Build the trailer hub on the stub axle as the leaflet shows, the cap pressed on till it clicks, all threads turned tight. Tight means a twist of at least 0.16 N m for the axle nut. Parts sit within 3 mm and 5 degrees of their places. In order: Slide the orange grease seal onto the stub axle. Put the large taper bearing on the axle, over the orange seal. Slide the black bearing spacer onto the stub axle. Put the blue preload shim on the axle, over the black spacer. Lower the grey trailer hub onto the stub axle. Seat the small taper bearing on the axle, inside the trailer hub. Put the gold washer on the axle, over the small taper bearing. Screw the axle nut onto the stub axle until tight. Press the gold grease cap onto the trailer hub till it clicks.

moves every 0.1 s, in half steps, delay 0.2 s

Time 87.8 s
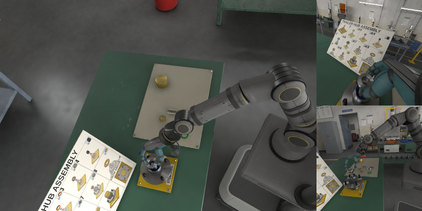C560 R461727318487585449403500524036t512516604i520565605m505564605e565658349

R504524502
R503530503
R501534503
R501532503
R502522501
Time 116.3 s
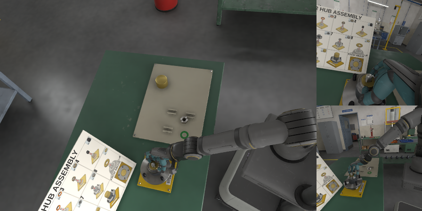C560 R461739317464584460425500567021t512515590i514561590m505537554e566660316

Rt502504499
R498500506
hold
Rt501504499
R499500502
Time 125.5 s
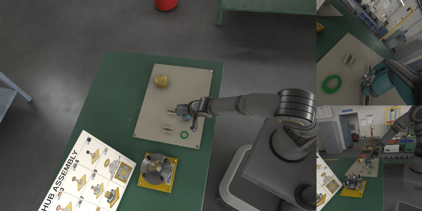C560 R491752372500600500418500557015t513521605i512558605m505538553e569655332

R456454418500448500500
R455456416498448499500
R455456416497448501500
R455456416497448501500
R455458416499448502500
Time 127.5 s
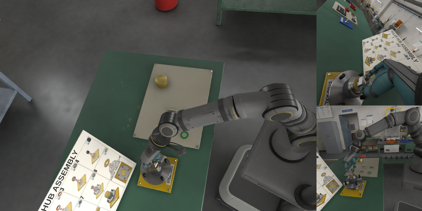C560 R462728317500600500415500448015t512520604i513558605m505538553e558661336

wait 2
R499502502503500499500
R497506501505500498500
R497512501
R497516501
R499516502
R501516503
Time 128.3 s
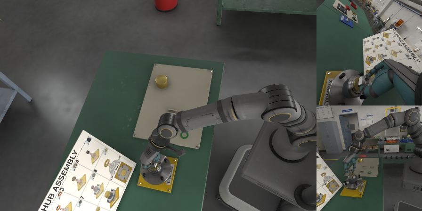C560 R461730317501600502415502448015t512520604i513558605m505538553e557661336

hold
R501506503
hold
hold
R502502501502542501500
R504502502502584501500
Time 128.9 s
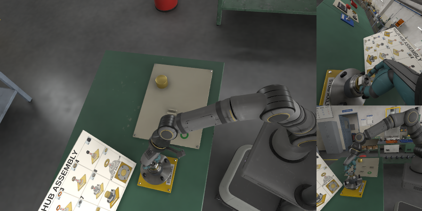C560 R461732317501600502415502448015t513520604i513557605m505538553e556662336

R504502500502618501500
R504502500501632503500
R503502499502638505500
R501498498504640506500t503509499i501490498e503552366
R502496496506610507500
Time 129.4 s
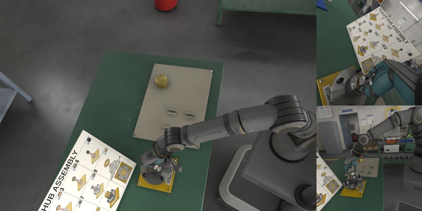C560 R462733317503600502400503506014t511521604i513559605m505538553e561661320

R502496496504568506500
hold
R500498500501510503500
hold
hold
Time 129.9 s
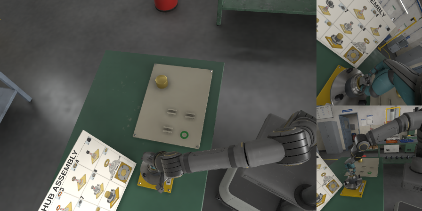C560 R462733317501600502419500559014t511521604i513559605m505538553e560668307

R516496504500496500500t503505499i501493499
R528494510500490500500t500501500i500499500
R542494509500484500500t500499500i500501500
R549496503500482500500t499497500i500499499
R544498488500482500500t499496500i500498499
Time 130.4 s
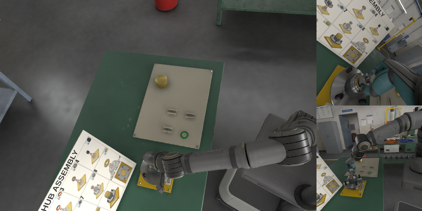C560 R463732318501600503418499557015t512522604i513563606m505538553e563665308

R538500477500482500500t500496500i501497499
R526500470500482500500t500491500i501501500m500499503
R514500462498480499500t501489500i503504500m500499506
R499500461498478499500m500499506
R484500461498478499500i504502500m500500505
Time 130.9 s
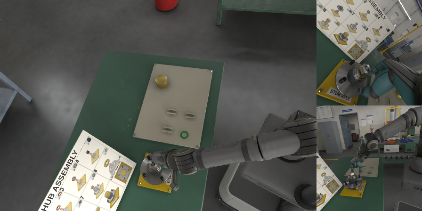C560 R471732316501600503412499548026t511515604i511570605m505537555e570660311

R470500463499476502500m500500504
R462500466499472502500i505500501
R457502473497470501500
R458502480497468501500i506502501
R477502497500470500500i507491502
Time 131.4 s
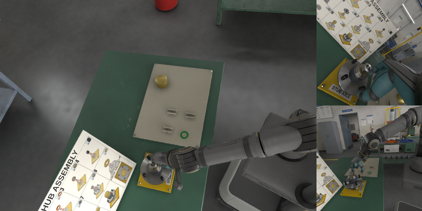C560 R470732317501600504409500541034t512508604i510574605m505536562e567661312

R499496534499474502500i504489501
R512496544499478502500i502493501
R520496541500480500500i500493500
R529498530500482500500i498492500
R536498518500482500500i497490500
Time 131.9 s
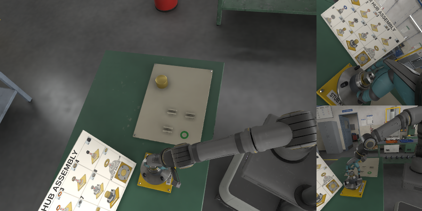C560 R466733317500600503403499523036t512508604i519576606m505536562e567659318

R536498502500482500500i497487500
R533498488500480500500i499486500
R524498475500480500500i499486500
R512500466500480500500i501490500
R498502464498480499500
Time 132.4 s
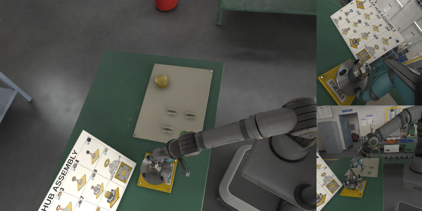C560 R472732320500600503401499512032t512508604i512569605m505536562e571655324

R485502474498480499500i501503500
R477502484498480499500i501506500
R469502496500480500500i500509501
R468502508500482500500i500512501
R468502523500482500500i499514501
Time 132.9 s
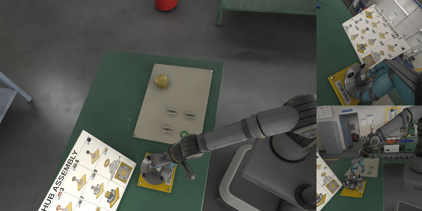C560 R471732314499600502400499499027t512508604i514560604m505536562e569656324

R474502537500484500500i498515500
R481500549500484500500i498514499
R496498550500484500500i497507499
R510498543500482500500i497501500
R522498531500482500500i497497500
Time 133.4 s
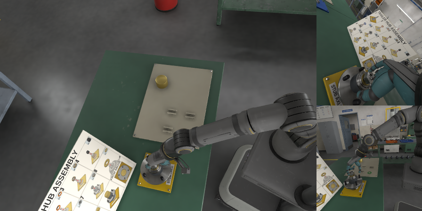C560 R466733318499600503401499486037t512508604i515579605m505536562e565657329

R526500520500482500500i499493500
R530500506500482500500i500491500
R530500495498482499500i502490501
R525500482498482499500i503490501
R519500471498480499500i503491501
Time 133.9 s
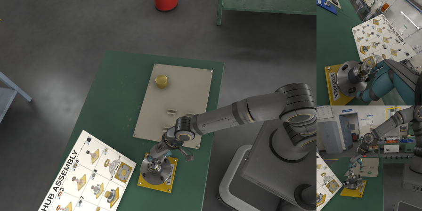C560 R470733324498600503403499475036t512508604i510576604m505536562e568655334

R505502463501480498500i503496500
R492502468501480498500i503502501
R477504477501480498500i502505501
R470504489498482499500i501508501
R464502502498482499500i500511500
